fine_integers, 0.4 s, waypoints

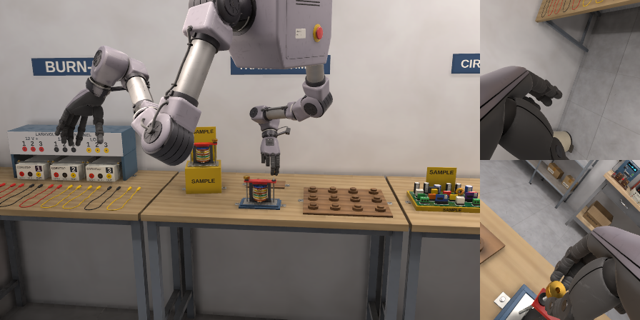R 296 -421 141, 0 1 -100, -63 78 0, 17, tips 15 31 124, 22 63 125, 5 62 125, -12 42 56, -28 40 51. L 360 395 415, -16 28 -95, -99 -2 16, 96, tips 15 12 123, 26 -105 124, 5 -106 125, -16 -106 122, -40 -102 103. Base. Camera -731 1126 686, 59 -76 -26, -79 -61 -2
29626,-42127,14135,-10390,29586,95,1706,1457,3051,12413,2191,6326,12509,500,6189,12498,-1173,4233,5581,-2777,4026,5053,36043,39491,41462,-21300,21374,4858,9600,1502,1200,12308,2592,-10544,12443,500,-10621,12530,-1612,-10635,12168,-3973,-10203,10318,0,0,0

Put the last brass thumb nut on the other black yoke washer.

29685,-42065,13300,-10393,29647,19,234,1571,4096,12121,2097,5695,12326,500,5755,12279,-1162,4237,5573,-2736,3951,5106,36056,39504,41383,-21278,21383,4806,9600,1501,1196,12309,2592,-10541,12444,500,-10617,12531,-1612,-10634,12168,-3972,-10201,10319,16,-18,1
